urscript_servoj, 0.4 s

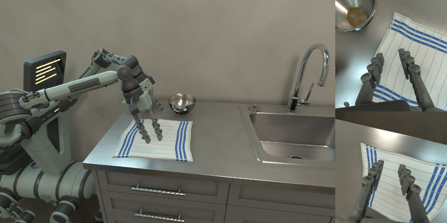R joints 132 26 -120 62 -63 84 -61, 703 -212 1000, 34 0 -94, -94 1 -34, 36. L joints 133 5 -117 64 110 -83 87, 682 22 1000, 46 16 -87, 56 -82 14, 36. Torso joints 189. Camera 862 -822 1406, -15 89 -44, 99 16 -2
servoj([2.3123, 0.4620, -2.1000, 1.0794, -1.0979, 1.4585, -1.0714]) # right
rq_move(177) # right
servoj([2.3277, 0.0951, -2.0399, 1.1190, 1.9209, -1.4425, 1.5099]) # left
rq_move(176) # left
set_torso([0.189])

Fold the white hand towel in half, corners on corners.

servoj([2.4027, 0.5618, -2.1006, 1.2774, -1.0265, 1.5838, -0.9950]) # right
servoj([2.3975, 0.1191, -2.0543, 1.1920, 2.1161, -1.6084, 2.0212]) # left
